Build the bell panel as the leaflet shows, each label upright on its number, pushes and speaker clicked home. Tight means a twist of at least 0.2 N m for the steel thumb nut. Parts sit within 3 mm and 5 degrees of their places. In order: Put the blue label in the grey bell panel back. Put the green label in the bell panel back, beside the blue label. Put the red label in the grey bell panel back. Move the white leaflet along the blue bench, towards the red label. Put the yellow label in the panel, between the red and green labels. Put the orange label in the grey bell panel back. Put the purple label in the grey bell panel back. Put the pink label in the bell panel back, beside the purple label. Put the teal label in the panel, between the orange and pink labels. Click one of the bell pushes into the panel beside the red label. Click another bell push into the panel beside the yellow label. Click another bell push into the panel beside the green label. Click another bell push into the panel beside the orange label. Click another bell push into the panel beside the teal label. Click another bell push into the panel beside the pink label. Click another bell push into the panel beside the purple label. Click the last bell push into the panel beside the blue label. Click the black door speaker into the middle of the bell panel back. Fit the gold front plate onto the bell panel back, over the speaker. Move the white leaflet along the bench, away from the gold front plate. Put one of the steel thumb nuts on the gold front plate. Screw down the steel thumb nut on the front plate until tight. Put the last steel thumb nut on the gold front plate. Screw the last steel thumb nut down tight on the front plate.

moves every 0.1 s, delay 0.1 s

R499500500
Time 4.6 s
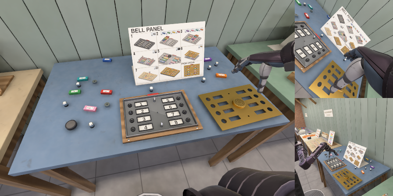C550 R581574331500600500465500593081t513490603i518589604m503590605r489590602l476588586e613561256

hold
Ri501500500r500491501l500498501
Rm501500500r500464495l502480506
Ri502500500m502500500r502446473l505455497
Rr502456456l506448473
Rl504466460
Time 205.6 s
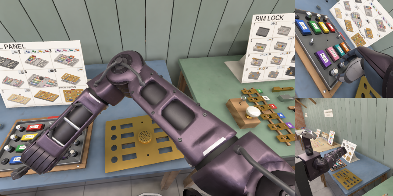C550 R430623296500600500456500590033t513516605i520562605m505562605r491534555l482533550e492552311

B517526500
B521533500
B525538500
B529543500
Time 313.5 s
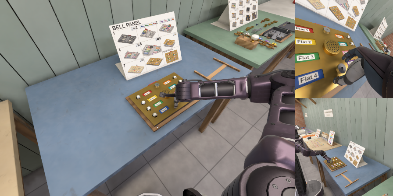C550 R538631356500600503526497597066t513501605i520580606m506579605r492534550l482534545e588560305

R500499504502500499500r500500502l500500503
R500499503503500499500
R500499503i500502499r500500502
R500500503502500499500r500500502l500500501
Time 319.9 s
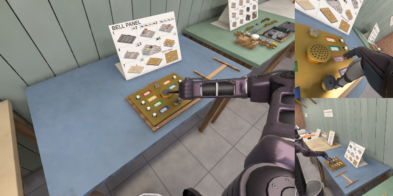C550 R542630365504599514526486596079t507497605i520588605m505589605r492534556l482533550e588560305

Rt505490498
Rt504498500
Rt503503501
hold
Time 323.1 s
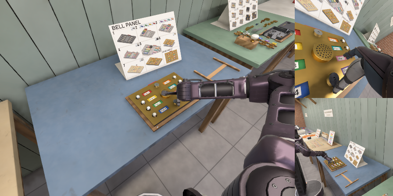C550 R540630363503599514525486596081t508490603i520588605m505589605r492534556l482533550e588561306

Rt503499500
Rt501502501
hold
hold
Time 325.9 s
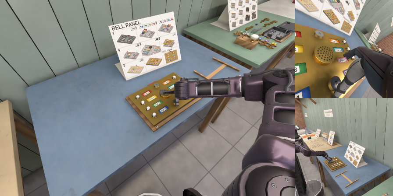C550 R537631366503599513525487596081t503483599i520588605m505589605r492534556l482533550e585561308

R520501484e520497484
R531499508t502502501
R504499522
R472499517t499499500
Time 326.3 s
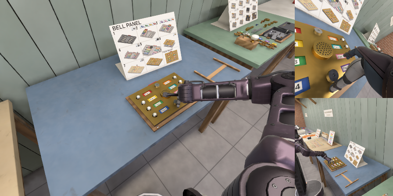C550 R543631364503599513526486596081t514490603i520588605m505589605r492534556l482533550e589560305

R469499492
R491499475t512505504
R520501485
R530500508t502502501e515494488
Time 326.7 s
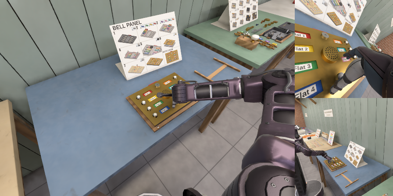C550 R538630360504599513525486596081t513489603i520588605m505589605r492534556l482533550e586562307

R503499522t499500500
R471499517
R470499493
R491499475t512505504
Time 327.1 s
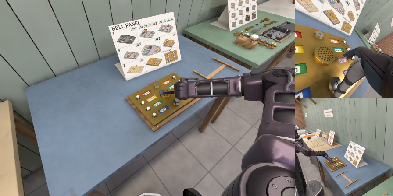C550 R537631366503599513525486596081t503483599i520588605m505589605r492534556l482533550e585561308

R521501484
R530499508t502501501
R504499522e492497507
R471499517t499500500
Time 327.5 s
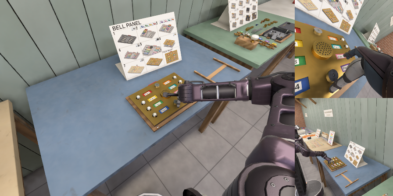C550 R543631364503599513526486596081t514490603i520588605m505589605r492534556l482533550e589561305

R469499493
R491498475t511505504
R521500484t507505503
R530500508t502501501
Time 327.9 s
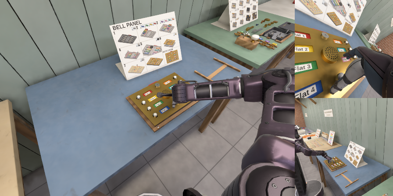C550 R538630360504599513525486596081t513489603i520588605m505589605r492534556l482533550e586561307

R503499522t499500500
R471499517t499500500e474501521
R470499493e486500512
R489498473t511505504e504498497
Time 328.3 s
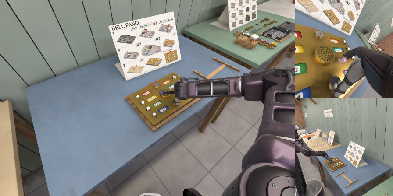C550 R537630366503599513525487596081t504483600i520588605m505589605r492534556l482533550e585561308

R505500471t506505503e514499489
Rt501501501e507500494
hold
hold
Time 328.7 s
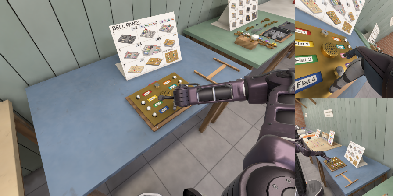C550 R537630358503599514526486596081t513490603i520588605m505589605r492534556l482533550e587561307

hold
hold
hold
R501500499
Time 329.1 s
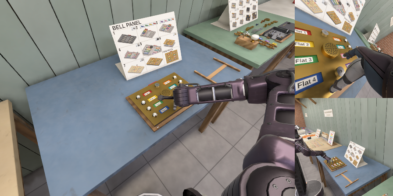C550 R537630358504599513526486596081t513490603i520588605m505589605r492534556l482533550e587561307

hold
hold
hold
R515499512
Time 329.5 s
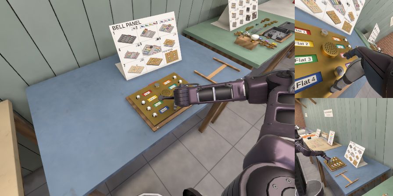C550 R538630358504599513526486596081t513490603i520588605m505589605r492534556l482533550e587561306

R524499524
R503499527
R473499517
R471499492
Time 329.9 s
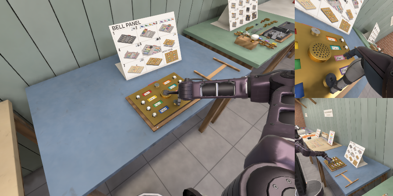C550 R539631366504599513525487596081t503485600i520588605m505589605r492534556l482533550e585561308

R491499474t511505503
R520501484t508506503e520496484
R529499508t502502501e515494488
R504499522e493498506
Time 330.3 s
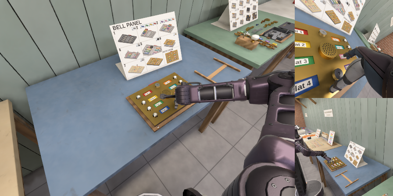C550 R541630361504599514526486596081t514490603i520588605m505589605r492534556l482533550e588561306

R472500517t499499500e477501519
R470499493
R490498475t512503503
R519500485t510505503
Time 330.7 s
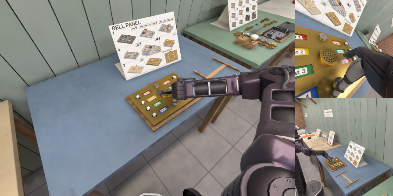C550 R536630363504599513525486596081t509487602i520588605m505589605r492534556l482533550e584560309

R529500508t502502501
R504500522
R472500517t499500500
R470499493e484501513
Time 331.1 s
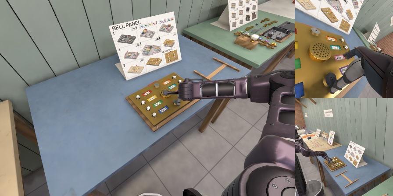C550 R541631365504599513526486596081t507487602i520588605m505589605r492534556l482533550e588560306

R489499474
R507500480t507506503
R511499500t502502501
R505499510t500501500
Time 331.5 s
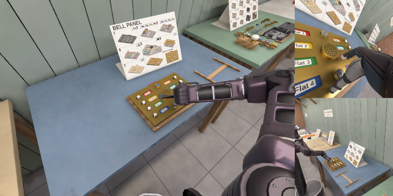C550 R538630360504599514525486596081t513490603i520588605m505589605r492534556l482533550e587561307

R500500507t499499500
hold
hold
hold
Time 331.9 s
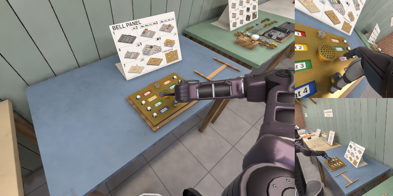C550 R539630362504599513526486596081t513489603i520588605m505589605r492534556l482533550e587560307

R499498498499494500500t500513502i500488501m500488500
R499497496499489500500t500514502
R499496496498485500500t500512501i500489500m500489500
R499497496498484499500t499497500i500492499m500489500
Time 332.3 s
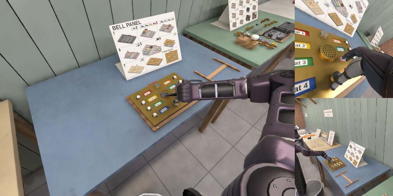C550 R539630362502599512517487598069t513496604i520577606m505579606r492534556l482533550e588560306

R499497497498484499500t499494500i500491500m500488500
R498498496498484499500i500489500m500488500
R498498496498484500500t500502501i500499500m500500499
R498498496497484500500t500515502i500497499m500498499r500500498l501500499
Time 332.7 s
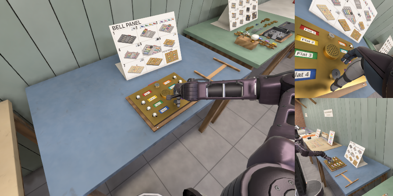C550 R538629360501599510496490599061t513492604i520566606m505566606r492534556l482533550e592559302

R498499496498484500500t500509500i500497500m500497500r501500500l501500500
R498499496498484499500t500508499i500496500r500500501
R498501496498484499500t500504498r500500501l500500501
R498501497497484500500t500509499
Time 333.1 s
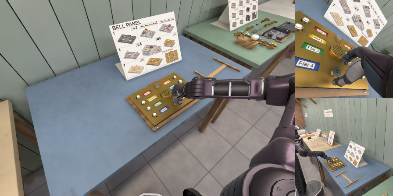C550 R538629359500600507475493597047t513504605i520563605m505564605r492534556l483533550e594558300

R498502496497485500500t500504500i500499500m500499500e503493498
R499502496497485500500t500511499i499494499m500494498r500500498l500500499
R498502496498484499500t500505500i500500499m501500500r499500500l500499500
R498503496498484499500t500505500i500499500m500499500r499500500l500499500
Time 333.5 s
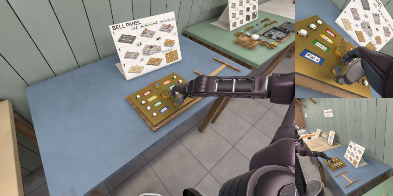C550 R537630358499600503456497590034t513513604i519560605m505560605r492534555l482533550e595555299

R498504496498484499500i501503501m500503501r500500501
R498503496498486500500e500499500
R499502497498490500500l500501500e500501500
hold
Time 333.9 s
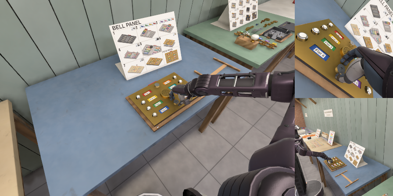C550 R537631356500600501439499579034t513516604i520562606m505562605r492534556l482532550e595554299

hold
Rt500505500i500493500m500495500
hold
Ri500493500m500495500
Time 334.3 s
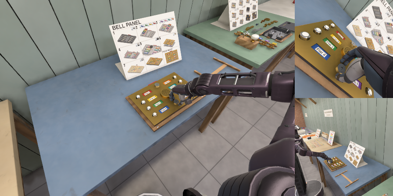C550 R537631356500600500437500578029t513518604i520559606m505560605r492534556l482533550e595554299

Rt500501500i500493500m500495500
Rt500499500i500493500m500495500
Rm500495500
Ri499499499m500495500
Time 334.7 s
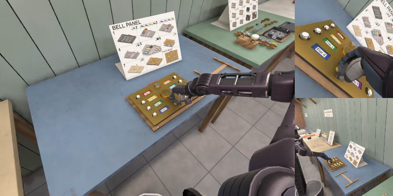C550 R537631356500600500437500578022t513519605i521553606m505554606r492534556l482533550e595554299

R499500499t500502500i499496499m500499500
Rt501511498i498491498m500496498r500500499l501500499
Rt501520495i498487496m500492496r500500497l501500498
R500500499500501500500
